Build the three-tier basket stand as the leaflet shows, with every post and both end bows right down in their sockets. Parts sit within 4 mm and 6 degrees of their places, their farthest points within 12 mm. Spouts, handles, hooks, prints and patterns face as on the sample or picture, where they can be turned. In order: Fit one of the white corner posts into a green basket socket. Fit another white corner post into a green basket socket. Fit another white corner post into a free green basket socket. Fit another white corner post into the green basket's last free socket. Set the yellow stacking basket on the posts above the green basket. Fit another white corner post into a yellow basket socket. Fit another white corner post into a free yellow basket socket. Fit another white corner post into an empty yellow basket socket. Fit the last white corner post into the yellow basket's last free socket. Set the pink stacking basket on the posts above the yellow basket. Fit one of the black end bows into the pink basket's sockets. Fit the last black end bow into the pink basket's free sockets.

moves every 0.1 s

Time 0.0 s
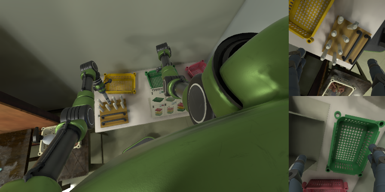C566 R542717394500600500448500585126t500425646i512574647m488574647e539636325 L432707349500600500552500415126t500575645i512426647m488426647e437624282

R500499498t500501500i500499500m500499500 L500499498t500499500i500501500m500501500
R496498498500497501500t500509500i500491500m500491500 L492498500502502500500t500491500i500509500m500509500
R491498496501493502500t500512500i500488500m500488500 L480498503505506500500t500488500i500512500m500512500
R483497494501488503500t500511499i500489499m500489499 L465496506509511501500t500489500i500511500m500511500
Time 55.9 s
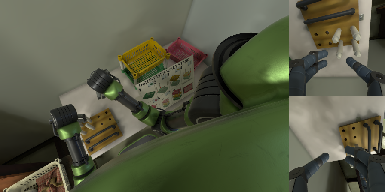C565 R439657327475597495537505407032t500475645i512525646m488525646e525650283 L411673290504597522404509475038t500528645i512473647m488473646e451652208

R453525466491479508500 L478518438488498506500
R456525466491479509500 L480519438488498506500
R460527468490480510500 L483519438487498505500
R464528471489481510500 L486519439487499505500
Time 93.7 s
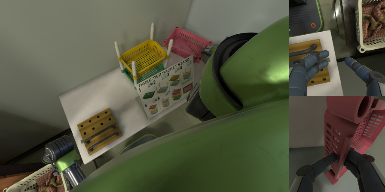C566 R609674418464565567427436523000t500493643i512507646m488507647e569639314 L399686249492600495404491473033t500525645i512476646m488475646e469645186

R488439494501490501500
R488444493501489502500
R490454494501490501500
R493465495501492501500
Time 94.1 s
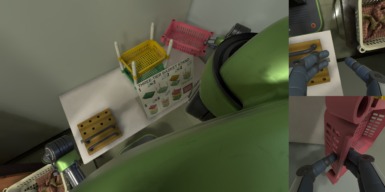C566 R605655416456564563425435514000t500493643i512507646m488507647e571637317 L399686249492600495404491473033t500525645i512476646m488475646e469645186

R496479496
hold
R499497498
hold
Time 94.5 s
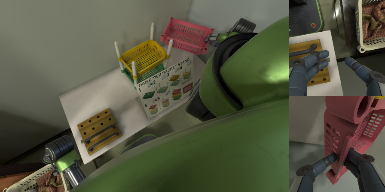C566 R604650416454564561424435511000t500493643i512507646m488507647e572636318 L399686249492600495404491473033t500525645i512476646m488475646e469645186

hold
R500497499 L500498499
R500491498t500525485m500471482e501493501 L500493499e500494500
R500484498e501485501 L500485499e500486500
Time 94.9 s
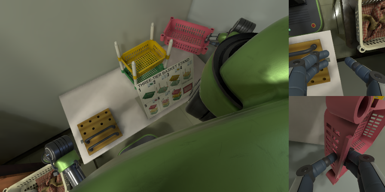C566 R604650416454564561425435511000t500493643i512507646m488507647e572636318 L399685249492600495404491473033t500525645i512476646m488475646e469645186

R500475498e501477501 L500477498e500478500
R499469498e501473502 L500471498e499475500
R499468498e501472502 L500470498e499474501
R499469499e501472502 L499470499e499474501
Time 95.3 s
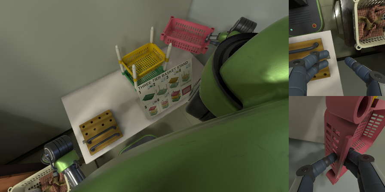C566 R604648416454564561425435511000t500493643i512507646m488507647e572636318 L399684248492600495404491473033t500525645i512476646m488475646e469645186

R500471499e501473501 L499473499e499474500
R500473499e501473501 L499474499e500474500
R500473498e501474500 L500475499e500474500
R500472498e501474500 L500474498e500474500
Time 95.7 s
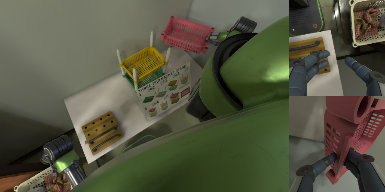C566 R604648416454564561425435511000t500493643i512507646m488507647e572636318 L399684249492600495404491473033t500525645i512476646m488475646e469645186

R500473498e500474500 L500475498e500474500
R499473498e500474500 L499475498e500474500
R499475498e500474500 L499477499e500474500
R499479498t500525486i500475485m500471481e499475499 L500481499e500474499
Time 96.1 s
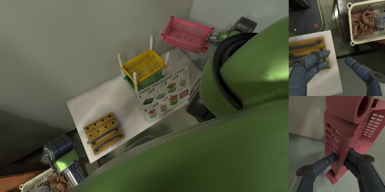C566 R604648416454564561425435511000t500493643i512507646m488507647e572636318 L399684249492600495404491473033t500525645i512476646m488475646e469645186

R500487498e500483499 L500488499e500482499
hold
hold
hold
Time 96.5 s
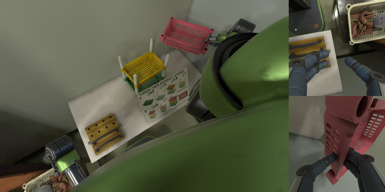C565 R604650416454564561425435511000t500492643i512507646m488507647e572636318 L399686249492600495404491473033t500525645i512476646m488475646e469645186

hold
hold
R491496498500496501500
R481495499500491501500
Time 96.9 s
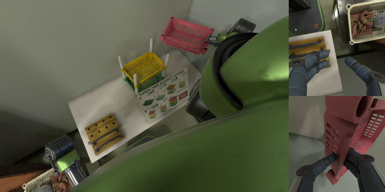C566 R604650416453564561425435511000t500492643i512507646m488507647e572636318 L399685249492600495404491473033t500525645i512476646m488475646e469645186

R468493500501485501500
R460492501501481501500
R454492501501479501500
R450492502501478501500
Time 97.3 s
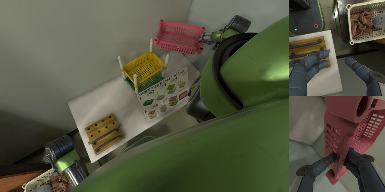C566 R591648416442564550424435495000t500492643i512507646m488507647e569636320 L399685249492600495404491473033t500525645i512476646m488475646e469645186

R447492503501478501500
R444493504500478501500
R442494505500478501500
R439495506500478501500
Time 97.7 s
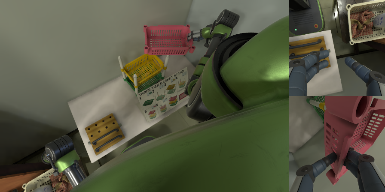C566 R571646418431564533428435475000t500492643i512507646m488507647e565635324 L399685249492600495404491473033t500525645i512476646m488475646e469645186

R437496507500478501500t500524487m500470481
R436498508500478501500
R436501509500479501500
R438504509501479501500
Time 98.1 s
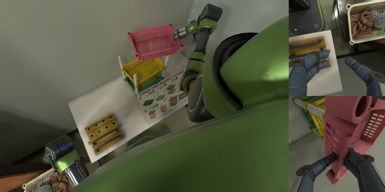C566 R549646421425564513437435457000t500492644i512507646m488507647e558633329 L399685249492600495404491473033t500525645i512476646m488475646e469645186

R445507508501479501500
R455510507501480501500
R468510505500483501500
R478508503500487501500
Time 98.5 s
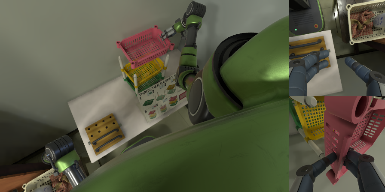C566 R533650423424564495449436443000t500492644i512507646m488507647e553629335 L399685248492600495404491473033t500525645i512476646m488475646e469645186

R488504500
R495501499500497501500
hold
hold
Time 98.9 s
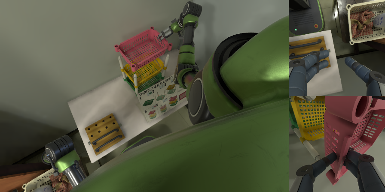C566 R529652424424564490454436439000t500492644i512507646m488507647e551628336 L399685248492600495404491473033t500525645i512476646m488475646e469644186

hold
R501506498499500500500
R501514498498500500500
R501520497
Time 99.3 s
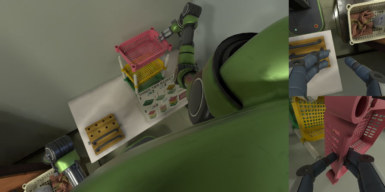C566 R530654424424564490453435440000t500492644i512507646m488507647e551628336 L399685248492600495404491473033t500525645i512476646m488475646e469645186

R501522497
R501520497
R500517498
R500510498500501500500
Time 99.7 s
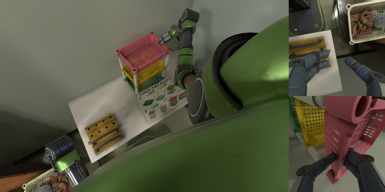C566 R530661424424564489453435440000t500492644i512507646m488507647e551629335 L399685248492600495404491473033t500525645i512476646m488475646e469645186

hold
hold
Ri500475484m500470480
hold
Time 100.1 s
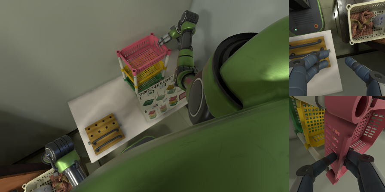C566 R530663423425565490452435440000t500492644i512507646m488507647e551630334 L399685248492600495404491473033t500525645i512476646m488475646e469645186

hold
hold
hold
R499497498
hold
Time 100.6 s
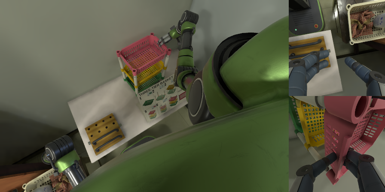C566 R530663423425565490452435440000t500492644i512507646m488507647e551630334 L399685248492600495404491473033t500525645i512476646m488475646e469645186

hold
hold
R500500499t500523488m500469479
R501503499
R501507499
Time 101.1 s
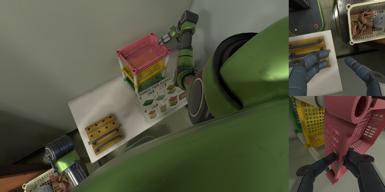C566 R530663424425565490452435440000t500492644i512506646m488507647e551630334 L399685248492600495404491473033t500525645i512476646m488475646e469645186

R500510498
R499512498
R499512498
R499509498
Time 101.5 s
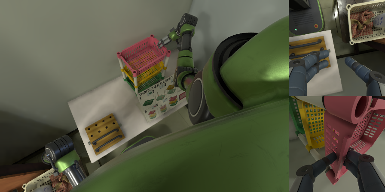C566 R530667424425565490452435440000t500492644i512506646m488507647e551630334 L399685248492600495404491473033t500525645i512476646m488475646e469645186

hold
hold
hold
R500500498500500500500t500512495i500487493m500483491
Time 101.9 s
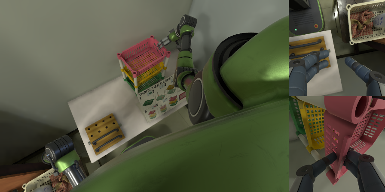C566 R530669424425565490452435440000t500492644i512507646m488507647e551630334 L399685249492600495404491473033t500525645i512476646m488475646e469645186

Rt500501500i500499500m500499500
R500499498t500498500i500501500m500501500
Rt500497500i500502500m500502500
Rt500496500i500503499m500503499
Rt500491501i500509500m500510499
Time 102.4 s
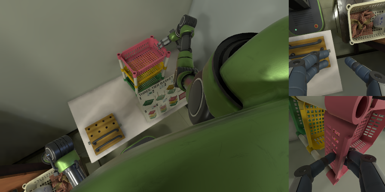C566 R530669423425565490452435440006t500488644i512510646m488511647e551630334 L399685249492600495404491473033t500525645i512476646m488475646e469645186

Rt500480501i500517500m500518499
Rt500485501m500515500
Rt500492500
Rt500498500m500503500
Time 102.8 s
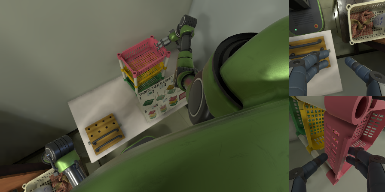C566 R530669423425565490452435440037t500472645i512526646m488527647e551630334 L399685249492600495404491473033t500525645i512476646m488475646e469645186

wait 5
R499498499
hold
hold
hold
hold
R500498498
R501496498
R503486500
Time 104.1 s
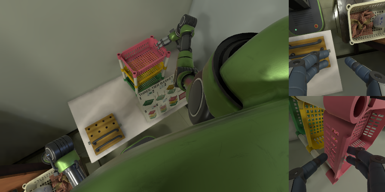C566 R530668424425565490452435440038t500472645i512527646m488527647e551630334 L399685249492600495404491473033t500525645i512476646m488475646e469645186

R504474501501499499500t500503500i500497500m500497500
R501461499503496499500t500507499i500495499m500494499
R494455493505493498500t500502500i500498500m500498500
R481456483508488497500t500508498i500493499m500493499
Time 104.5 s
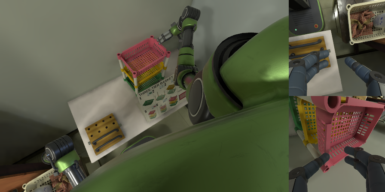C566 R530655423426567489455439435030t500476645i512523646m488523646e551629335 L399685248492600495404491473033t500525645i512476646m488475646e469645186

R469461472510485496500t500499501i500501501m500501501
R458471464509483496500t500498501
R451480459507483497500i500503501
R448489457505484498500
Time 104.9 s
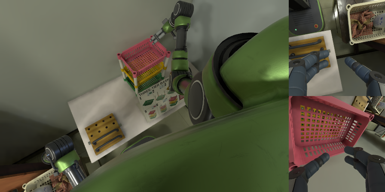C566 R515646411433572482466448422031t500476645i512524647m488523647e545633331 L399685249492600495404491473033t500525645i512476646m488475646e469645186

R448494456504485498500m500501500
R448498455503486498500
R449501455502486498500
R449504454501487498500
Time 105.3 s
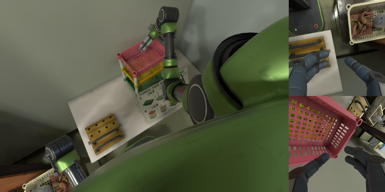C566 R497646396439574474478452415031t500475645i512524647m488524647e538639322 L399685249492600495404491473033t500525645i512476646m488475646e469645186

R450506454501487498500
R451509453501487498500
R452511453500487497500
R454514452500488497500
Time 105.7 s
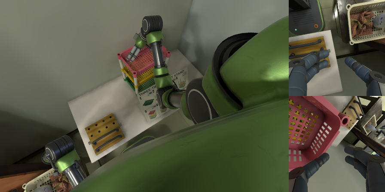C565 R480649380446577466490454412031t500475645i512524647m488524647e531643314 L399685249492600495404491473033t500525645i512476646m488475646e469645186

R455517453500488497500
R457521452500488497500
R458523452500488497500
R460525452500489497500
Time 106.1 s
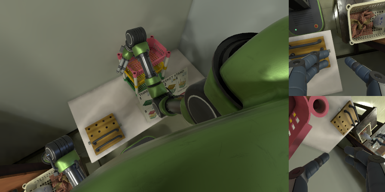C565 R465657363455579458501454411031t500475645i512524647m488524647e527646305 L400685249492600495404491473033t500525645i512476646m488475646e469645186

R462527451500489497500
R464529451500489496500
R465531451501490496500
R467533451501490496500
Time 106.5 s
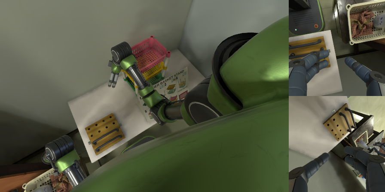C565 R452667346465581454510454412031t500475645i512524647m488524647e525648297 L400685249492600495404491473033t500525645i512476646m488475646e469645186

R469535451501490496500
R471535450501489495500
R473537450502489495500
R475538450503489495500
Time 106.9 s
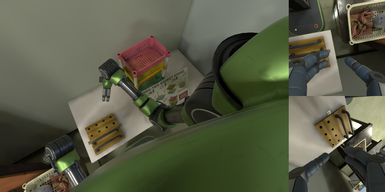C565 R442680329476584451519455413031t500475645i512524647m488524647e524649290 L400686249492600495404491473033t500525645i512476646m488475646e469645186

R477539450503490495500
R479540450503489495500
R480541451504489495500
R482542451505488494500
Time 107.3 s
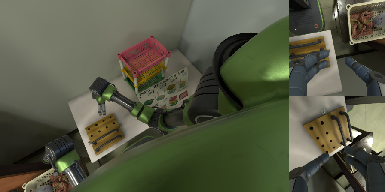C565 R435695312489587452528457414031t500475645i512524647m488524647e522649285 L400686249492600495404491473033t500525645i512476646m488475646e469645187

R484543451505488494500
R486545451506487493500
R489546453507485492500
R491546456508484492500
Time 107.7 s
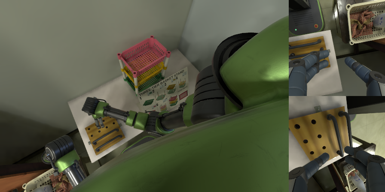C565 R430711296505591459538460417032t500475645i512524647m488524647e518649282 L399686249492600495404491473033t500525645i512476646m488475646e469645187

R493543460508484492500
R496535469506486493500
R498525478505490495500
R500514488503494497500
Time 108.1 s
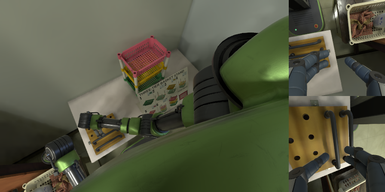C565 R428723286519593467548462421032t500475645i512524647m488524647e511646279 L400686249492600495404491473033t500525645i512476646m488475646e470645187

hold
hold
hold
hold
hold
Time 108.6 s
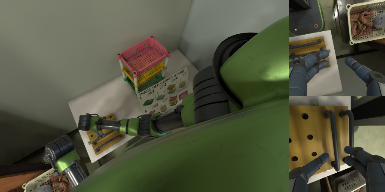C565 R428724285520593468548463421032t500475645i512524647m488524647e509646279 L400686249492600495404491473033t500525645i512476646m488475646e470645187

R502500501
hold
hold
hold
R503509497 L506503500502496500500t500501500m500499500
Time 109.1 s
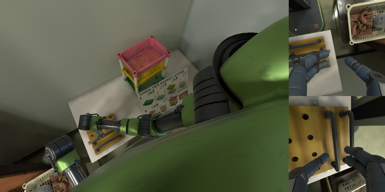C565 R429724285520593468548463421032t500475645i512524647m488524647e510646279 L400686249492600495404491473033t500525645i512476646m488475646e470645187

R505518494t500504500i500496500m500495500 L511508500504492499500t500496500i500503500m500502500
R506525492t500505500i500495500m500494500 L517514501506486497500t500500501i500501500m500501500
R506524491i500495500m500494500 L521517501508483496500t500495498i500504499m500504499
R505517494t500505500i500495500m500494500 L523519501509481496500t500501500i500499500m500500501
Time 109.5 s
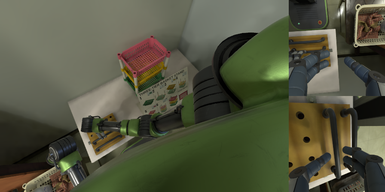C565 R430731283520593468548462421023t500480645i512520647m488519647e509646278 L404690249495600500409496459029t500523645i512477646m488477646e469644184

R503509496t500505500i500495500m500494500 L523520500509480495500
R502503499t500505500i500495500m500494500 L522520500510479495500t500503501m500499501
R501501499t500505500i500495500m500494500 L521519501510479494500
Rt500505500i500495500 L520518502509479494500
